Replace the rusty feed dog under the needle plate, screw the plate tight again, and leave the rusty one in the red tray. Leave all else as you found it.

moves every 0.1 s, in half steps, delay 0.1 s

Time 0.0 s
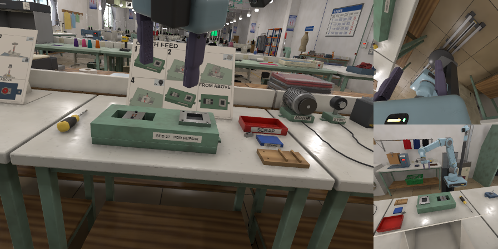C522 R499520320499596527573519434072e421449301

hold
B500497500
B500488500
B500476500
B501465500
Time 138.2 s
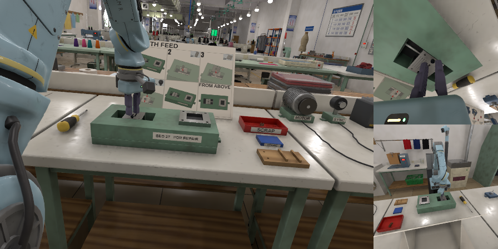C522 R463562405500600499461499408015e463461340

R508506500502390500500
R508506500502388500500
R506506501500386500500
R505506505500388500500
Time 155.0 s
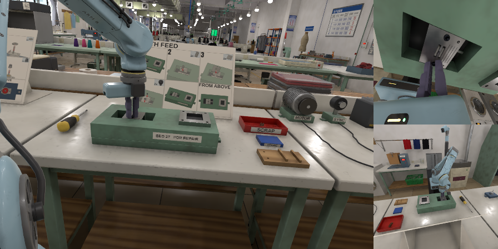C522 R465564407499600499594501533007e421476349

R501502496500616500500
R501502496500618498500
R499502496500608498500
R499500496500572498500
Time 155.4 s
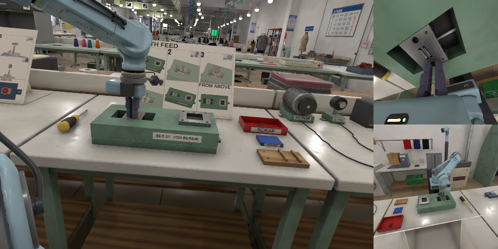C522 R465564406499600500587500450007e410487352

R500500498500528500500
hold
hold
R504502499500448500510
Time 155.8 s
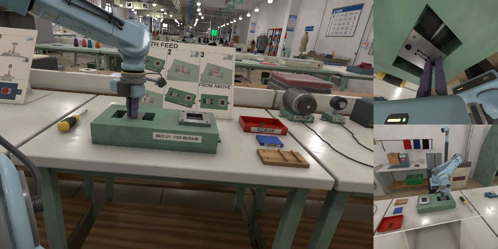C522 R465564406499600500580500439007e408489353

R507502503500400500507
R507500505500382500500
R501498506500380500500
R499498506500382500500
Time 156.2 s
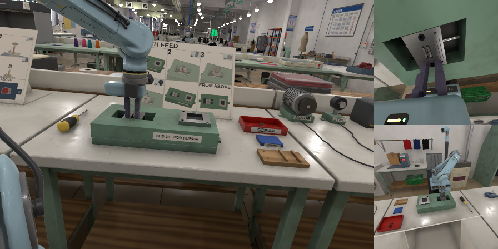C522 R465564407500600500599500517014e418479350

R497500507500382500500
R495500507500384500500
R493498506500384500500
R495498503500382500500
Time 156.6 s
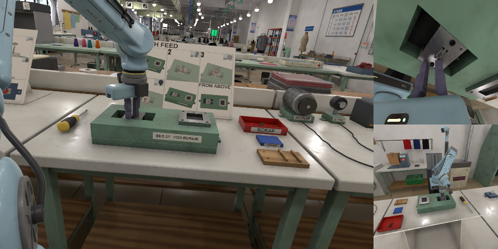C522 R465565408500600500548500588014e430471348

R494498501500382500500
R492500500500382500500
R491500498500384500500
R493500497500382500500
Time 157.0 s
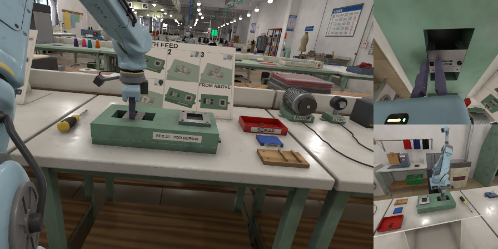C522 R463564408500600500461500592014e440466346

R495500495500382500500
R497500495500384500500
R496500493500384500500
R498500492502382500500
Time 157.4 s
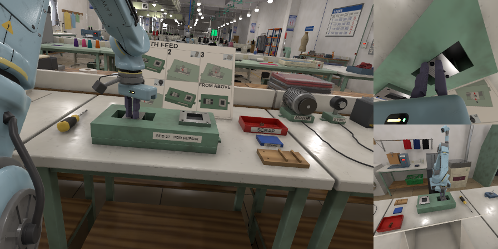C522 R462565407499600499404500527014e449463344

R500500492502382500500e533492490
R503500493500382498500
R503500493500382498500
R505498495500382500500
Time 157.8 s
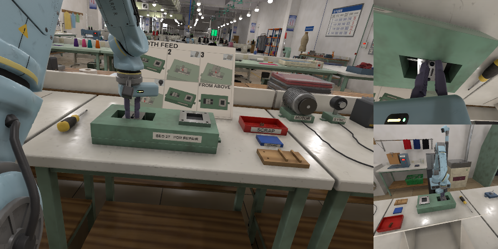C522 R462565405500600499419500442014e457462342

R505498495500384500500
R507500496500386500500
R508502498500386500500
R508502500500388500500
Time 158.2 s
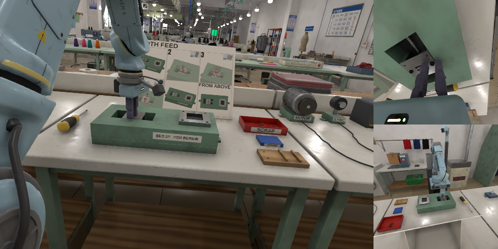C522 R464565405500600499494499400014e466462341

R506500501500390500500
R505500503500388500500
R503500505500390500500
R501500506500422500500
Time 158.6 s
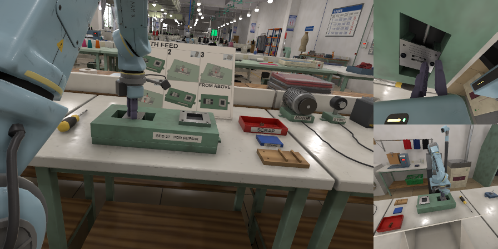C522 R465565405500600499571500430014e474463341

R500500502500470502500
R500500500500494502500
hold
R500500500500502500485
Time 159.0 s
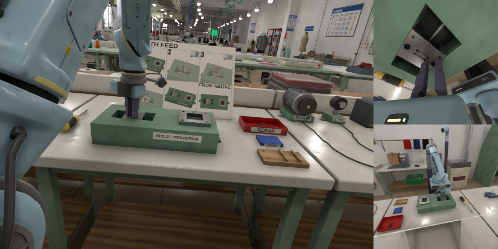C522 R465565405499600500580500440014e476464341

R500500500500506500500
R498500500500514500500
R500500498500546500500
R498500498500586500500
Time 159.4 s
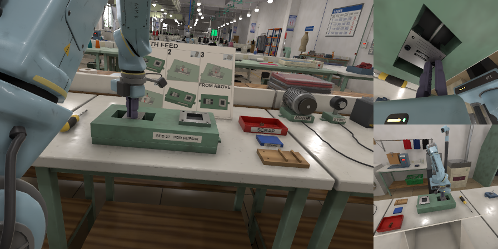C522 R465565406499600500569501428007e474463341

R497500497498608500500
R498500498498614500500
R496500499500616500500e453494502
R496500499500618500500
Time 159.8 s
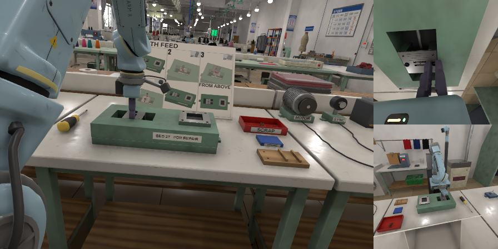C522 R464565405499600500491500400007e466462342

R496500501500614500500
R497500503498618500500
R497500503498618500500
R497500505500614500500
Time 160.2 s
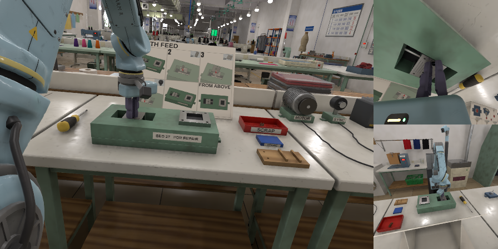C522 R463565406499600500417499444007e458462342

R499500504500616500500
R499500504498616500500
R501500506498616500500
R501500506498616500500
